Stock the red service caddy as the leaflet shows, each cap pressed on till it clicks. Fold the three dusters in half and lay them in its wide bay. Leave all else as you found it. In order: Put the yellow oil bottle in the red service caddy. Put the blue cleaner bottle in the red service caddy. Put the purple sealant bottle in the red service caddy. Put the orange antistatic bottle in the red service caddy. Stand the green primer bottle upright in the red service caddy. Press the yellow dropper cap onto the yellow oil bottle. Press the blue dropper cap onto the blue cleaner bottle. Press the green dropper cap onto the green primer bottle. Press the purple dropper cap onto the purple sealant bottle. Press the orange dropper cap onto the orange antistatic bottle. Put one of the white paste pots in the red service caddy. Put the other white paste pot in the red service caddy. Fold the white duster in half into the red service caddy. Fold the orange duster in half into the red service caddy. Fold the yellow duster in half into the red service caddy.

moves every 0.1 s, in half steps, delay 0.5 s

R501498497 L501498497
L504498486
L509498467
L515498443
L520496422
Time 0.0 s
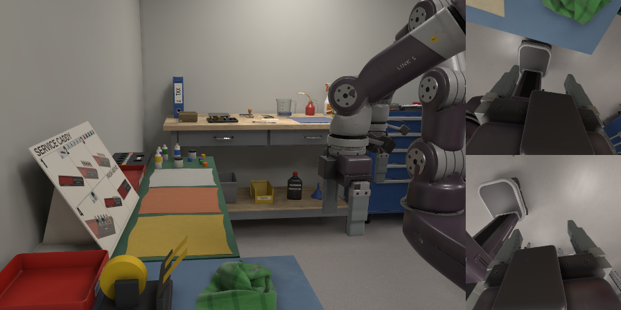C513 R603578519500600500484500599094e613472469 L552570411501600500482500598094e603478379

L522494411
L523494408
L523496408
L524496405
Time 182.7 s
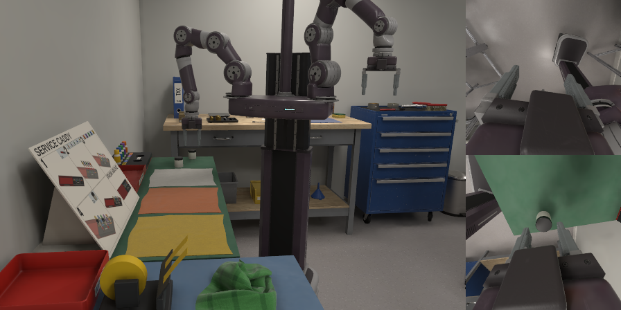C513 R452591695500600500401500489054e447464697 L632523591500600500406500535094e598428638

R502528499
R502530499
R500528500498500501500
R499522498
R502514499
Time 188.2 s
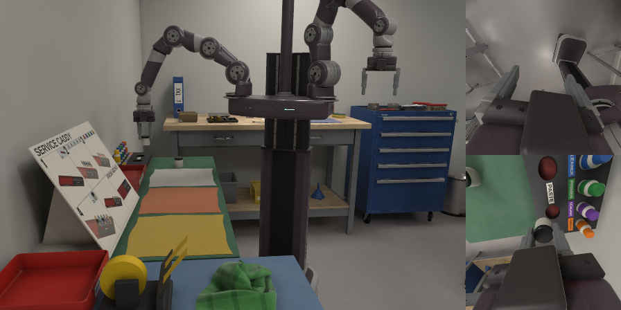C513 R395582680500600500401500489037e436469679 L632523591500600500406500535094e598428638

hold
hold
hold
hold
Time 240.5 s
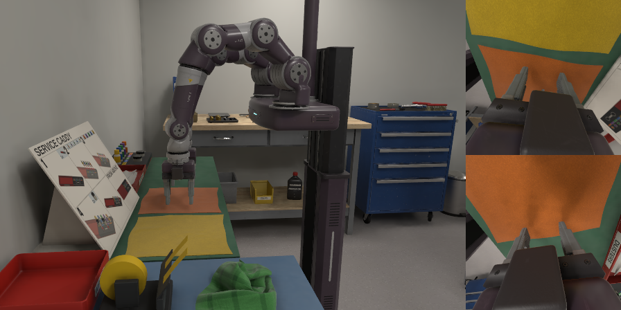C513 R457605572500600500400500494061e483488598 L462605526501600500400501494061e483481534

hold
hold
hold
hold
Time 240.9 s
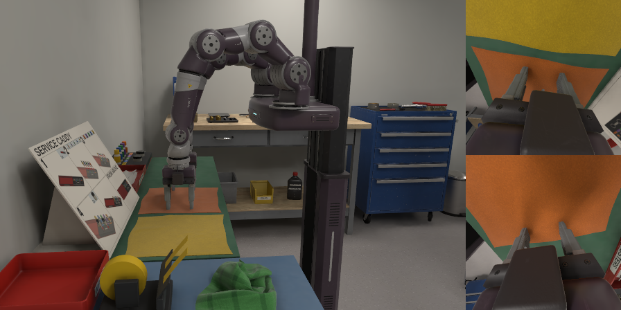C513 R458607572500600500400500494061e483489598 L462607526501600500400501494061e483483534

L504496502
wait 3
R502500502 L502500502
R502502502 L502502502
R500506502 L502504502
R500506502 L502504502
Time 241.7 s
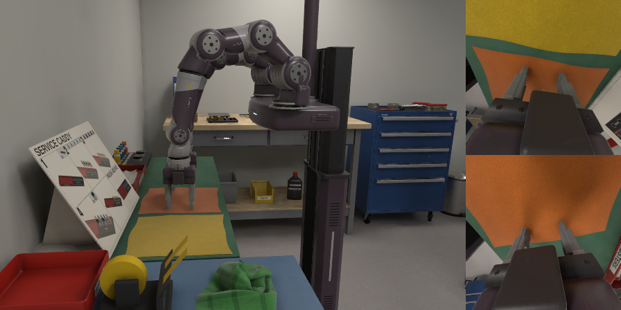C513 R458607572500600500400500494061e483489598 L462607526501600500400501494061e483483534

R502506502498500500497 L502504502
R502506502500500500496 L502506502500500500497
R502506502500500500500 L502506502500500500496
L502504502500500500509
hold
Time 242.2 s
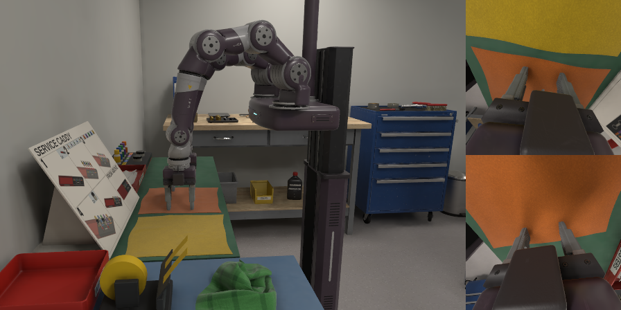C513 R457608572500600500400500494061e483490598 L462608526501600500400501494061e482484534

hold
hold
R502506502500500500503 L502504502500500498490
hold
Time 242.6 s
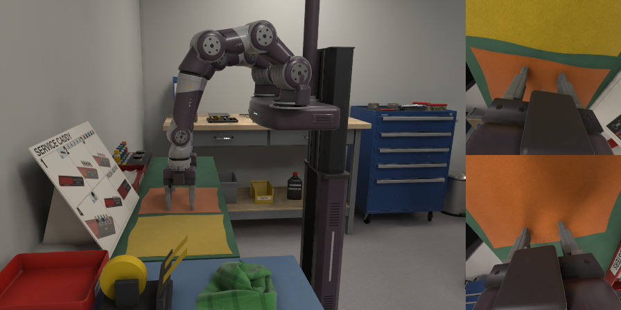C513 R457608572500600500400500494058e483491598 L462608526500600500400500494061e482484534

L502504502500500500509
hold
hold
L504504502500500498500
hold
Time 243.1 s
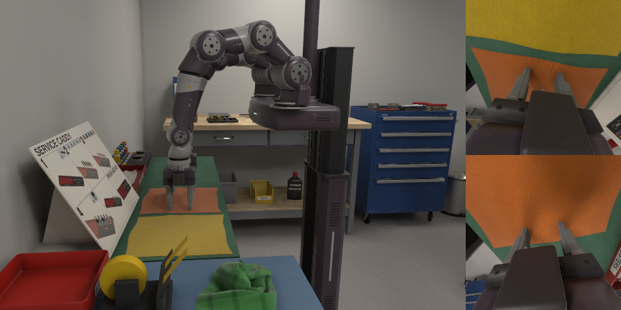C513 R457608572500600500400500494060e483491598 L462608526501600500400501494051e482484534

R502504502 L504504502500500498500
hold
R502504502500500500490 L504504502500500498490
L504504502500500498490
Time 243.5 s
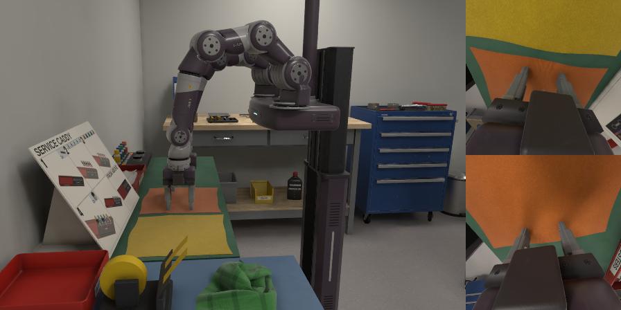C513 R457608572500600500400500494060e483491598 L462608526501600500400500494059e482484534

R504506502
hold
R504504502500500500490 L506504503500500498490
R504504502500500500490 L506504503500500498490
hold
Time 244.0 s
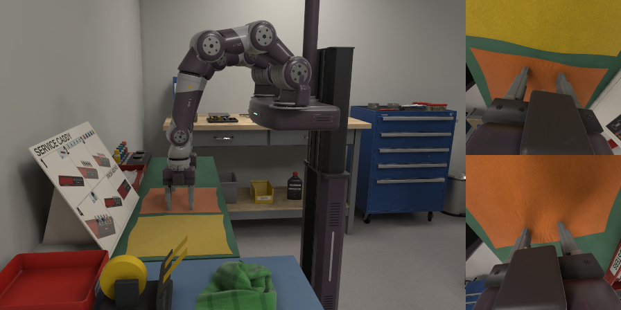C513 R457608572500600500400500494051e483491598 L462608526501600500400501494050e482484534

R501506504 L506506503
R501506504498500500490 L506506503500500498490
R502506502500500500490 L506504503501500496490
hold
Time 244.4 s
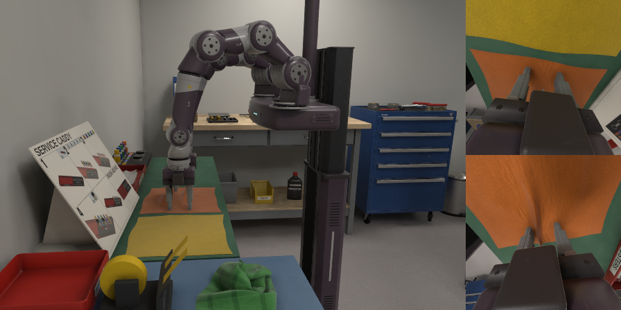C513 R457608572500600500400500494042e483490598 L462608526501600500400501494041e482484534

R504504502500500500500
R504506502498500500490 L506506503500500498492
R501506504500500500490
R503504504
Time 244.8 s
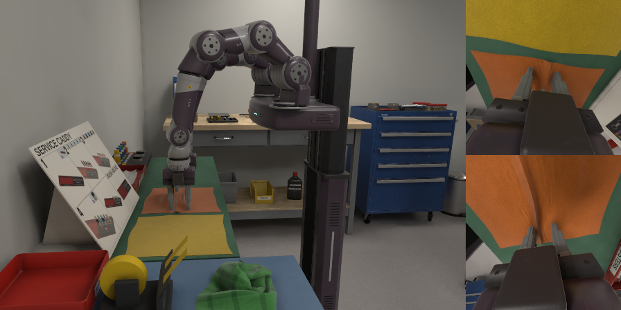C513 R457608572500600500400500494033e483491598 L462608526501600500400501494033e482484534

L506504503
R503506504500500500492 L506504503500500498490
L506504503500500498490
R503506504500500498492 L508504503500500498492
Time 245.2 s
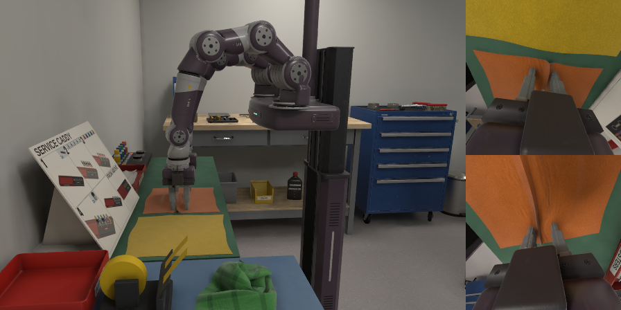C513 R457608572500600500400500494024e483490598 L461608526501600500400501494025e482484534

hold
R503506504500500500495
L506506503
hold
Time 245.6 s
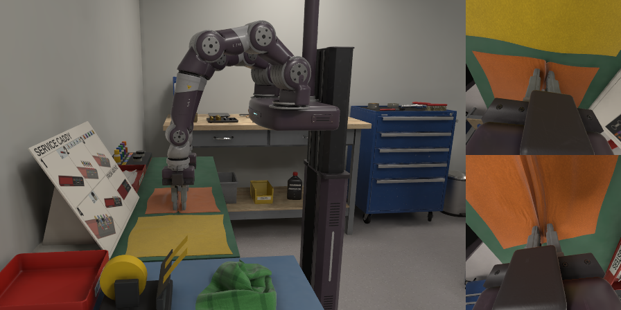C513 R457608572500600500400500494017e483490598 L461608526501600500400501494016e482484534

hold
L506504503
R505506505500500498490
hold
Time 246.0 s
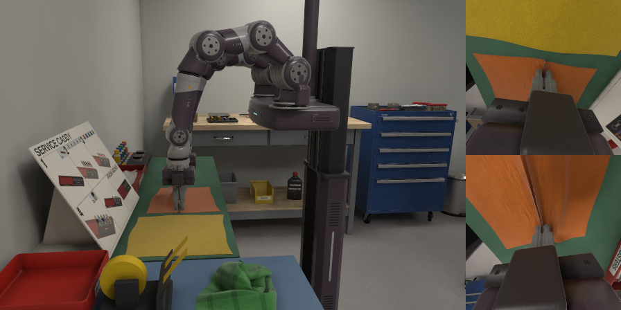C513 R457608572500600500400500494004e483490598 L461608526501600500400501494007e482484534

hold
hold
hold
L506506503
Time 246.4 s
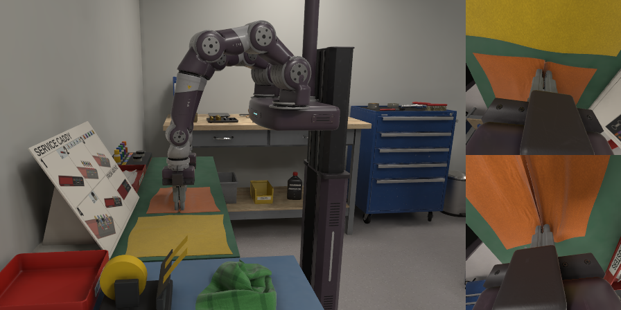C513 R457608572500600500400500494003e483490598 L461608526501600500400501494007e482484534

hold
hold
L506504503
hold
hold
hold
hold
hold
L506506503
hold
hold
L506504503
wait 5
L506506503
hold
hold
L506504503
hold
hold
hold
hold
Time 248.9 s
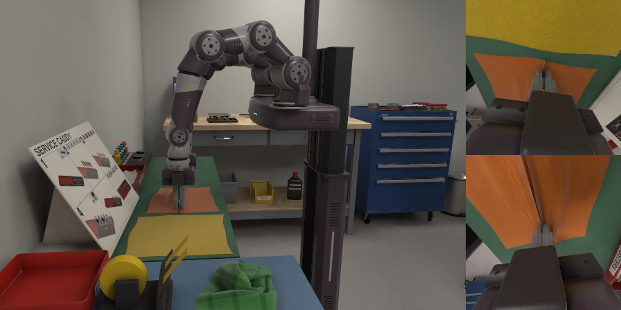C513 R457608572500600500400500493003e483490598 L461608526501600500400501494007e482484534

L506506503
hold
hold
L506504503
hold
hold
hold
hold
L506506503
hold
hold
L506504503
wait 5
L506506503
hold
hold
L504496502
L508494503500500498533
L514494502500500500500
L522494503500500502500
L518496502
hold
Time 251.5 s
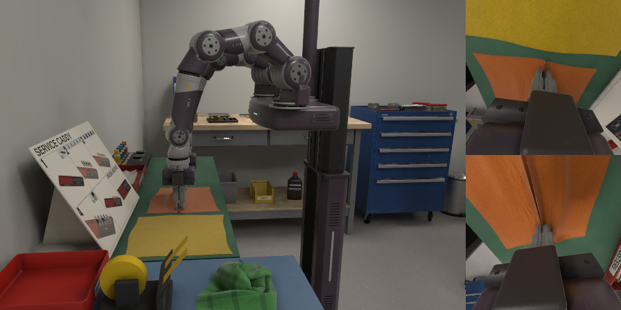C513 R457608572500600500400500493003e483490598 L462608526502600500400502494006e482484534

L504498502
L502498502
hold
hold
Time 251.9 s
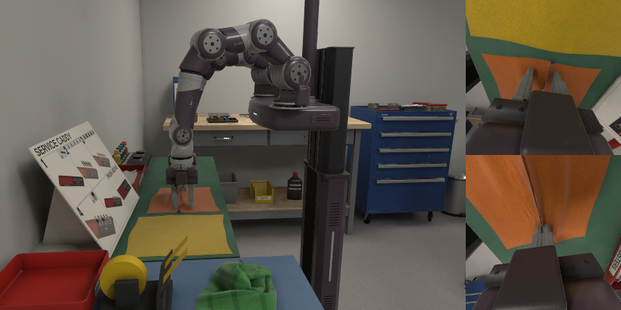C513 R457608572500600500400500493003e483490598 L465607526501600500400501494040e483482534

L502500502
L502502502
L502504502
L502504502
L500504502
L502504502
hold
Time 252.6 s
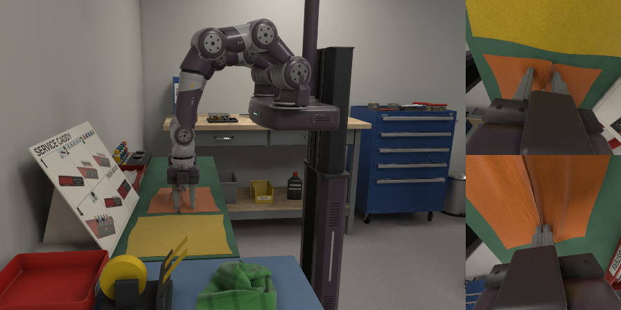C513 R457608572500600500400500493003e483490598 L465607526501600500400501494040e483483534

hold
hold
hold
hold
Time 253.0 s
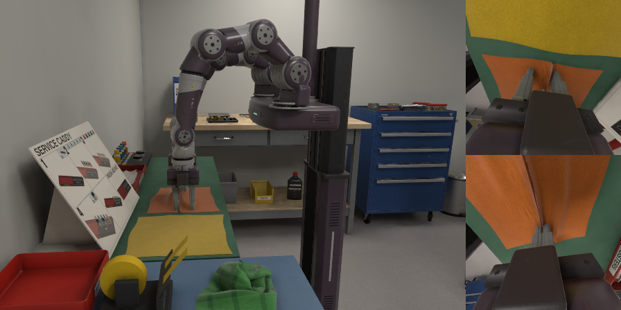C513 R457607572500600500400500493003e483490598 L465608526501600500400501494040e483483534

L500504502500500502500
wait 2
L500502502500500500490
L500504502500500500490
L500504502500500500490
hold
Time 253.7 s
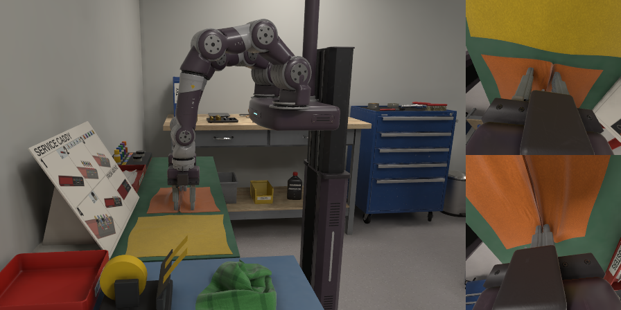C513 R457608572500600500400500493003e483491598 L465608526500600500400500494040e483483534

L502502502500500500492
hold
L502504502
hold
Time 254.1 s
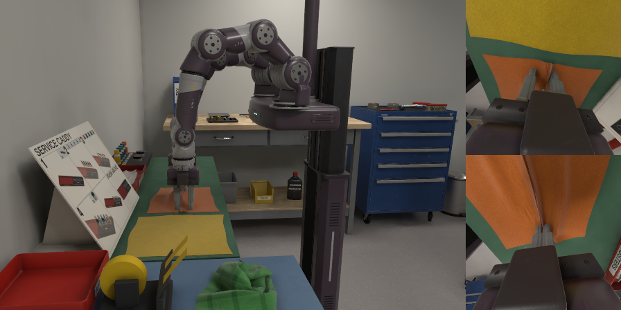C513 R457608572500600500400500493003e483491598 L465608526500600500400500494031e483483534

L502504502500500502490
L502504502500500500490
hold
hold
L502502502500500502494
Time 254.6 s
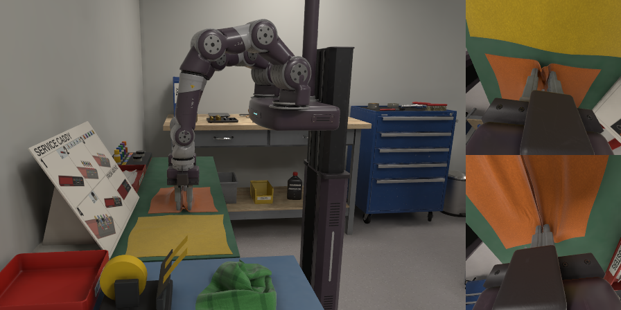C513 R457608572500600500400500493003e483490598 L465608526500600500400500494023e483483534

hold
L502504500
hold
L502504502500500500495
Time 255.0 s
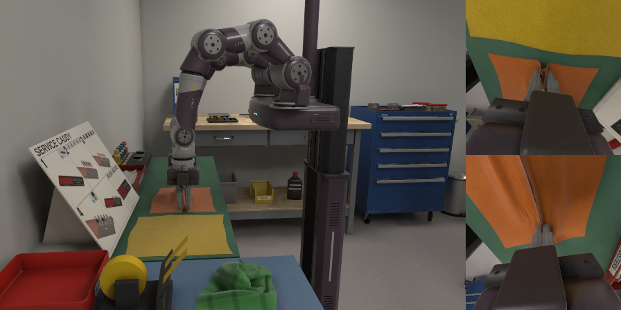C513 R457608572500600500400500493003e483491598 L465608526500600500400500494014e483483534

L502504502500500500495
hold
hold
hold
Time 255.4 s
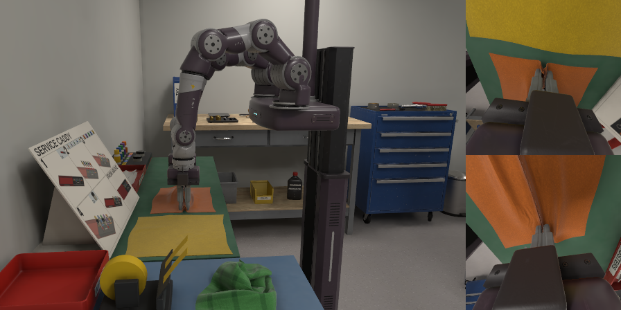C513 R457608572500600500400500493003e483491598 L465608526500600500400500494010e483483534

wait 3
R505494505 L502492502
R505482505 L502480502
R501464504 L502464500
R501450504 L502452500500500500500
R503446504 L504446502
R504446502 L504444502
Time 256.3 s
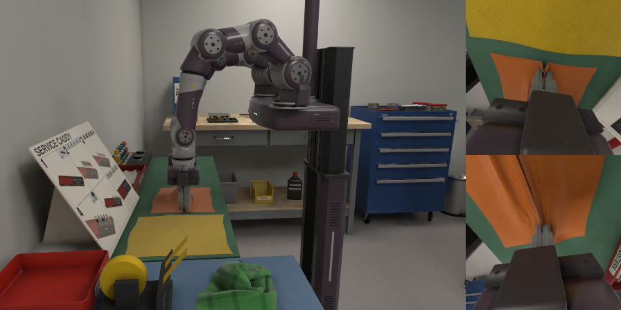C513 R457607572500600500400500493003e483490598 L465608526500600500400500494007e483483534

R502448502 L502446500
R502448502 L500446500
R501448504 L500446500
R501450504 L502446500
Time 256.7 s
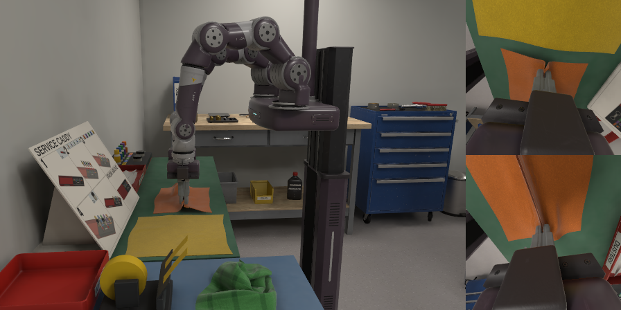C513 R457600572500600500400500494003e484482600 L465600526500600500400500494004e486475535

R501448504 L502444500
R501448504 L502446502
R499448504 L500446502
R497452506 L498450504
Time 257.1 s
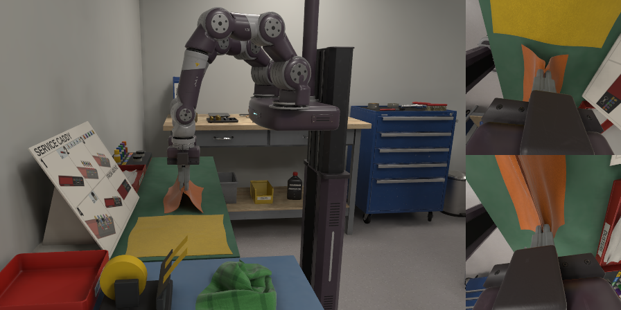C513 R458589572500600500400500494003e486473601 L465589526500600500400500494004e490465536

R495458509 L493456507
R492464515 L488464515
R485472522499500504500 L483472520500500502500
R478480528499500506500 L478480528499498504500
